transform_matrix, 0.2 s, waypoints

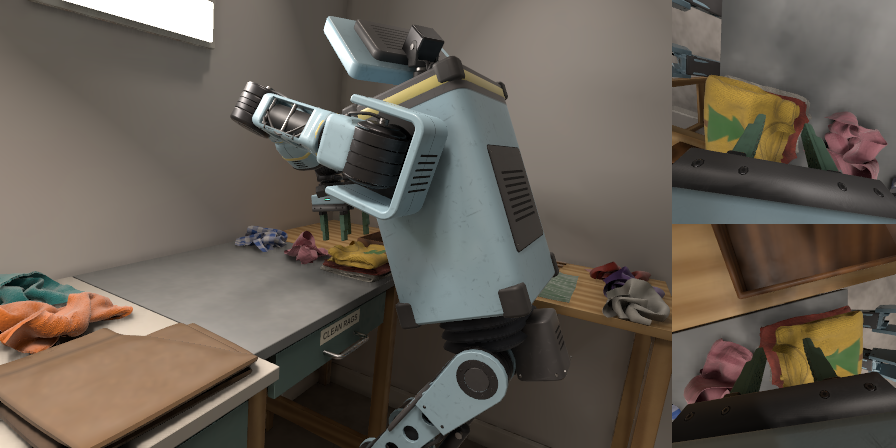R 355 -203 921, -17 -1 -98, -98 -5 17, 52. L 351 -78 922, -17 -1 -99, 98 6 -17, 51. Base. Camera -325 909 1192, 55 -81 -19, -82 -57 7
right matrix: 0.046 -0.984 -0.173 0.355 -0.999 -0.045 -0.008 -0.203 0.000 0.173 -0.985 0.921; gripper: 0.052
left matrix: -0.059 0.984 -0.168 0.351 0.998 0.058 -0.013 -0.078 -0.003 -0.168 -0.986 0.922; gripper: 0.051
base: 0.000 0.000 0.000

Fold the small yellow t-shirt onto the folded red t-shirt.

right matrix: 0.046 -0.984 -0.173 0.355 -0.999 -0.045 -0.008 -0.202 0.000 0.173 -0.985 0.923
left matrix: -0.059 0.984 -0.167 0.351 0.998 0.058 -0.012 -0.079 -0.002 -0.168 -0.986 0.924
